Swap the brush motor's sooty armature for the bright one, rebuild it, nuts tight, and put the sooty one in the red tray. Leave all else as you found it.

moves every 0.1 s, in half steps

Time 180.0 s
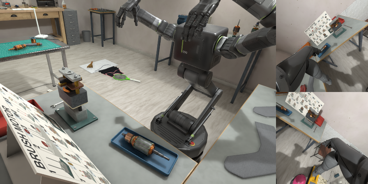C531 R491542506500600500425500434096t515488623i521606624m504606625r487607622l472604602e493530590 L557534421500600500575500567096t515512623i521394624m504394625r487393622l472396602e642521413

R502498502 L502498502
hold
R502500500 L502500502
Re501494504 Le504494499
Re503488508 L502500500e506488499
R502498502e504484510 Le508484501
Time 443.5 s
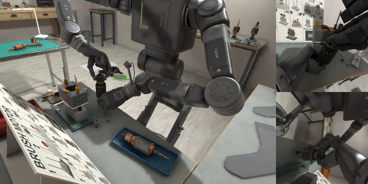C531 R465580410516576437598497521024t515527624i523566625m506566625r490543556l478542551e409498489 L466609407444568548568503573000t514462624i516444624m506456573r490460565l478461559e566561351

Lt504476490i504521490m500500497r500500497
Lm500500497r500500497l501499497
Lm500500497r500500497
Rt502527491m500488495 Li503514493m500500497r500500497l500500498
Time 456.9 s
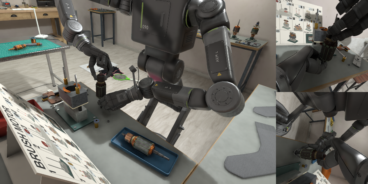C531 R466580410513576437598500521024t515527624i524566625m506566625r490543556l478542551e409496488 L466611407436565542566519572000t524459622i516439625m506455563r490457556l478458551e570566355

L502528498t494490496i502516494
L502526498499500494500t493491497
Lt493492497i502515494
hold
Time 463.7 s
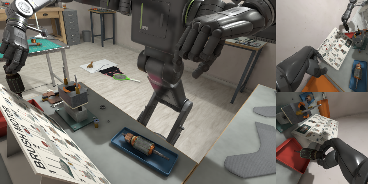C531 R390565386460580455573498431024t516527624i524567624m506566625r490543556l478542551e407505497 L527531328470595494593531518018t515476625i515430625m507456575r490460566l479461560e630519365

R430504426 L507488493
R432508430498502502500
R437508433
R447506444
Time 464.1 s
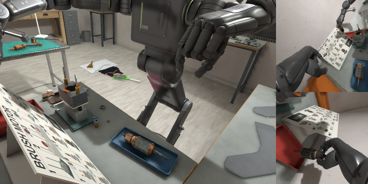C531 R376567372459580456572499430024t516527624i524567624m506566625r490543556l478542551e409512479 L527531327470595494593531518018t515476625i515430625m507456575r490460566l479461560e630518365

R459502458
R476500477
Rt500527490i498486496
hold
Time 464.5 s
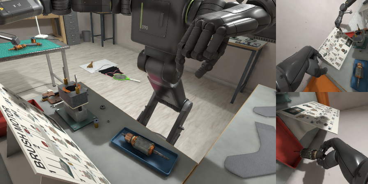C531 R372568367458579456572499430024t515527624i525567625m506566625r490543556l478542551e412516469 L527531327470595494593531518018t515476625i515430625m507456575r490460566l479461560e630518365

hold
hold
R500494502
hold
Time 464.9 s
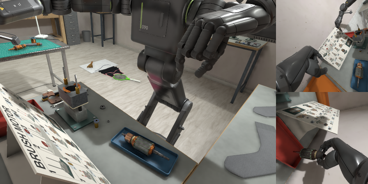C531 R372568367458579456572499430024t515527624i525567625m506566625r490543556l478542551e412516469 L527531327470595494593531518018t515476625i515430625m507456575r490460566l479461560e630518365

hold
hold
hold
hold
R499494506 L501496506
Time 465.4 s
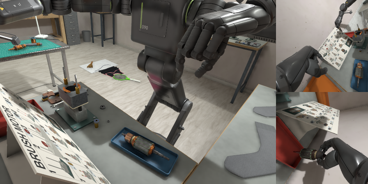C531 R372568367458579456572499430024t515527624i525567625m506566625r490543556l478542551e412516469 L527531327470595494593531518018t515476625i515430625m507456575r490460566l479461560e630518365

hold
hold
L501496504
hold
hold
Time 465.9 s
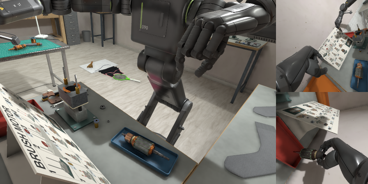C531 R371568367458579456572499430024t515527624i525567625m506566625r490543556l478542551e412516469 L527530328470595494593531518018t515476625i515430625m507456575r490460566l479461560e630518365

R504516501
R508536501
R510550500
R508542501
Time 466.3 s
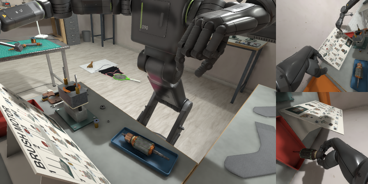C531 R373576367458579456572499430024t515527624i525567625m506566625r490543556l478542551e412520468 L527530328470595494593531518018t515476625i515430625m507456575r490460566l479461560e630518365

R511532506
R517520518496500503500
R530510536495500507500
R540512550493500509500t503526491i497486496m500487495
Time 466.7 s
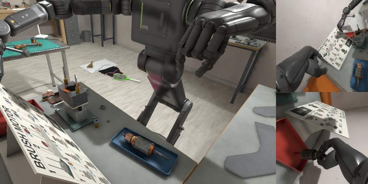C531 R376579369456577454571499430024t514527624i525567625m506567625r490543556l478542551e410521474 L528530328470595494593531518018t515476625i515430625m507456575r490460566l479461560e630518365

R549520555493500507500
R549526555493502507500
R549532551493502507500
R544538548493500507500
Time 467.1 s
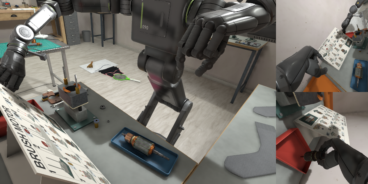C531 R386584380451571450571499429024t514527624i524567625m507566625r490543556l478542551e407519489 L528530328470595494593531518018t515476625i515430625m507456575r490460566l479461560e630518365

R541544542493500507500
R537550541495500507500
R527554530
R515558520502500500500
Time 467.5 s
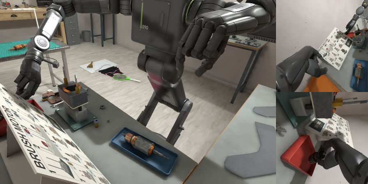C531 R392592387448568448571500429024t515527624i524567625m507566625r490543556l478542551e407521495 L528530328470595494593531518018t515476625i515430625m507456575r490460566l479461560e630518365

R505556507507500495500
R498550498509500493500
R493542491509500491500
R488536488507500491500
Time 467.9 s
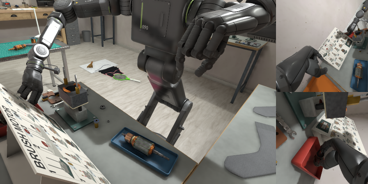C531 R392604387451573451571500429024t515527624i524567625m507566625r490543556l478542551e408529493 L527530328470595494593531518018t515476625i515430625m507456575r490460566l479461560e630518365

R486530488507500493500
R488528490507500493500
R491522493505500495500
R495522497505500495500
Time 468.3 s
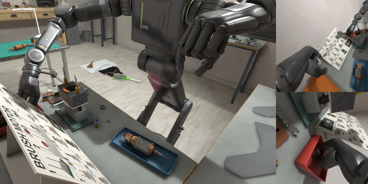C531 R391609385454576454571500429024t514527624i524567625m507566625r490543556l478542551e409534489 L528530328470595494593531518018t515476625i515430625m507456575r490460566l479461560e630518365

R495518497505500495500
R496516499505500495500
R496510499
R498508502502500498500
